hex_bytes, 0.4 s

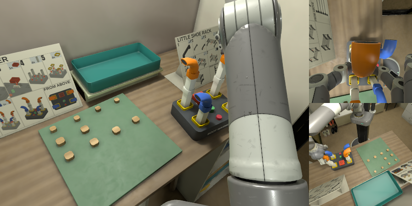R 343 396 756, 17 99 -3, 49 -11 -87, 31, tips 0 -28 175, 30 105 172, 0 27 178, -30 95 176. Camera 706, 5 69 73, 100 -8 0

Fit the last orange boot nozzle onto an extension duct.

84A7A48107E27F37FCE4B800800800800800800800800800800800800
